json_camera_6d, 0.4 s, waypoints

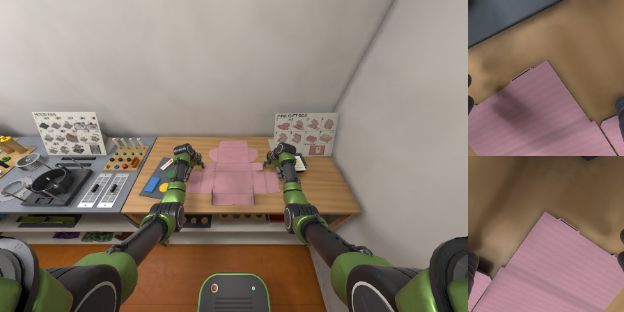R 244 96 985, 12 70 70, 63 49 -60, 126, tips 0 -72 147, 12 74 147, -12 74 147. L -251 104 995, -17 71 68, 62 -46 64, 126, tips 0 74 146, 12 -74 147, -12 -74 147. Base. Head 0 48. Camera 838, 0 -67 -74
{"right": {"position": [0.244, 0.096, 0.985], "rotation": [0.767, -0.514, 0.384, 0.630, 0.490, -0.603], "gripper": 0.126, "thumb": [0.000, -0.072, 0.147], "index": [0.012, 0.074, 0.147], "middle": [-0.012, 0.074, 0.147]}, "left": {"position": [-0.251, 0.104, 0.995], "rotation": [-0.765, -0.530, 0.366, 0.621, -0.459, 0.635], "gripper": 0.126, "thumb": [0.000, 0.074, 0.146], "index": [0.012, -0.074, 0.147], "middle": [-0.012, -0.074, 0.147]}, "base": [0.000, 0.000, 0.000], "head": [0.001, 0.837]}

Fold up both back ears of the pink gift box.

{"right": {"position": [0.225, 0.091, 0.978], "rotation": [0.767, -0.477, 0.429, 0.641, 0.581, -0.501], "gripper": 0.126, "thumb": [0.000, -0.080, 0.144], "index": [0.012, 0.074, 0.147], "middle": [-0.012, 0.074, 0.147]}, "left": {"position": [-0.249, 0.106, 0.996], "rotation": [-0.759, -0.533, 0.375, 0.629, -0.449, 0.635], "gripper": 0.126, "thumb": [0.000, 0.077, 0.145], "index": [0.012, -0.074, 0.147], "middle": [-0.012, -0.074, 0.147]}, "base": [0.000, 0.000, -0.001], "head": [0.003, 0.838]}
